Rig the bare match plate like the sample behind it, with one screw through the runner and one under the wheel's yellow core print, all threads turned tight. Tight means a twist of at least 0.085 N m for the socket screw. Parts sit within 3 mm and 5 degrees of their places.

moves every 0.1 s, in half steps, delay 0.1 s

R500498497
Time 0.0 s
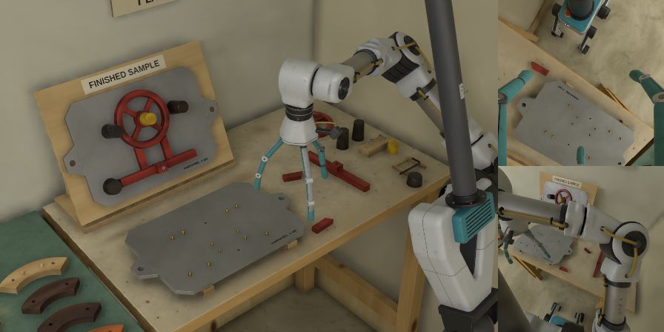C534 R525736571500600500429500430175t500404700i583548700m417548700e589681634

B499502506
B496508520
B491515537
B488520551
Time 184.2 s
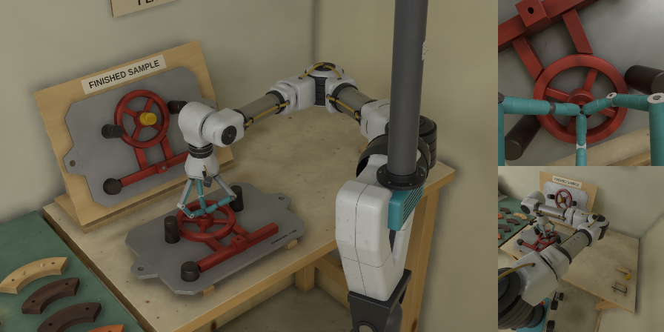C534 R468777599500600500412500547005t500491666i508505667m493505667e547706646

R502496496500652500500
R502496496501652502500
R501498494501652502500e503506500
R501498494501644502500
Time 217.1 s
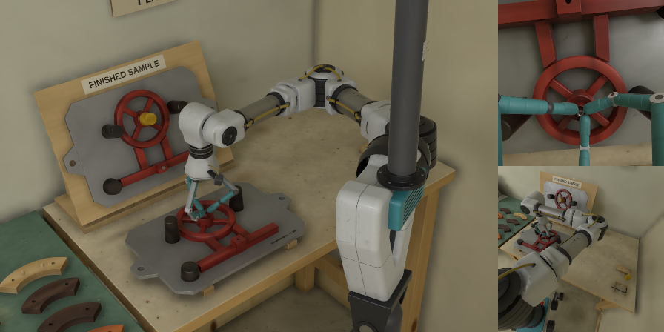C534 R468777598500600500400500493009t500489666i509506667m494510666e546707646

R500498497
Rt500499502i500500501m498497501
Rt500503502i496498501m500494502
R500498500
R500498500500508500500t500501500i496497500m497498501
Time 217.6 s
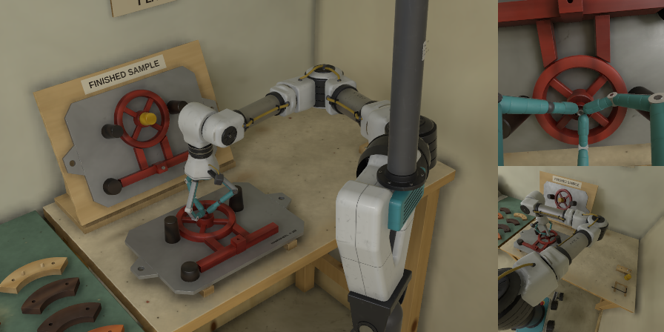C534 R468776598500600500400500493007t500489669i507504668m493508668e546707646

R500500500500522500500t500502498i499499499m500496499
R500500500500534500500t500508494i492496494m507493495
R500500500500540500500t500514491i485492489m515491490e504498502
R502500499500542500500t500515490i481490486m518489487
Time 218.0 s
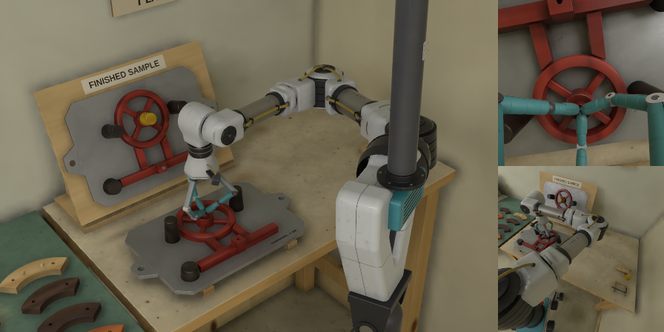C534 R468777599500600500401500510003t500493665i507503667m493506667e546707646

R502500499500542500500i481490487
R502500499500542500500m517488488
R500500497500542500500t500512493
R502500496500544500500i480491487
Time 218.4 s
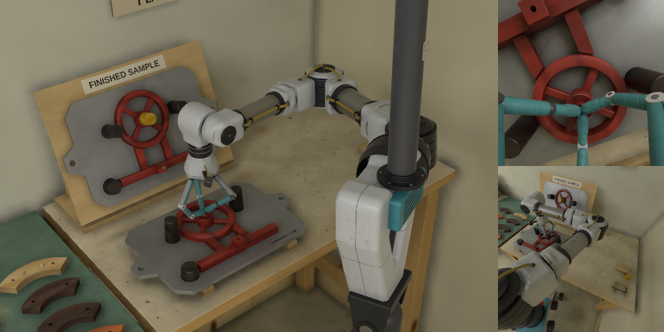C534 R468777599500600500406500533003t500493664i508502667m494507667e546707646

R502500496500544500500
R502500496500542500500
R502500496500542500500
R502500496500542500500i479493487m515486488
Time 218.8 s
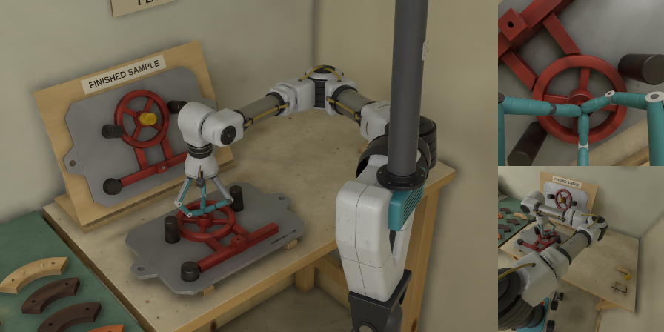C534 R468777599500600500416500554003t500493664i509501667m495507667e546708646

R502500496500544500500
R502500496501544502500
R502500496501542502500e504498502
R502500499500536500500i478495487m514484488
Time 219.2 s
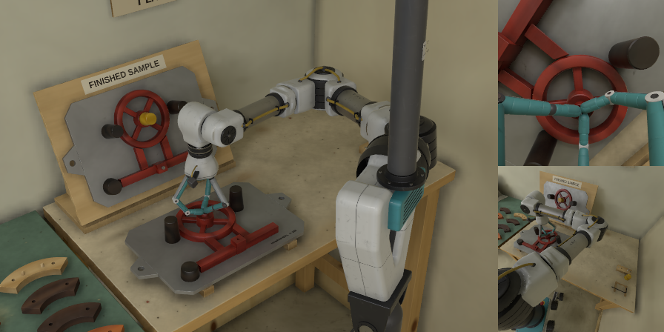C534 R468777599500600500429500570004t500493664i509501667m495508667e546708646

R500500497500528500500
R500500497500522500500
R500500497500518500500m513482488
R502500496500516500500
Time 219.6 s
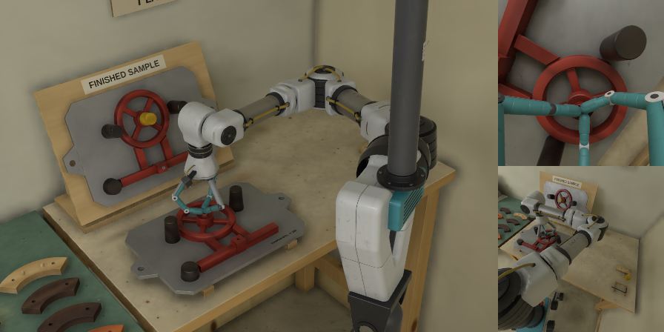C534 R468777599500600500441500580004t500493664i508501667m495508667e546708646

R503500498500514500500
R503500498500514500500i478496486m512481487
R503500498500514500500
R503500498500514500500
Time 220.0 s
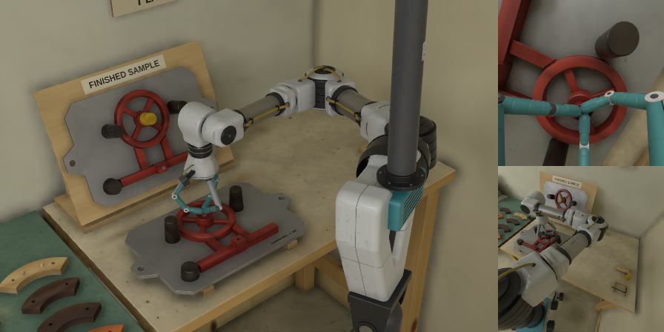C534 R468777599500600500447500585004t500493664i508501667m495509667e547708646

R503500498500514500500i477497486m512480487
R503500498500514500500
R503500498500514500500
R503500498500520500500t500511494i477498486m511478487
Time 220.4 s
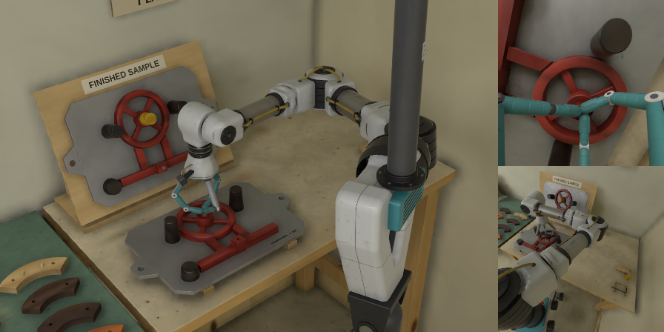C534 R468777599500600500454500589004t500493664i508501667m495509667e546708646

R503500498500530500500
R503500498500532500500
R503500498501526502500
R503500498501520502500i476500486m510477487
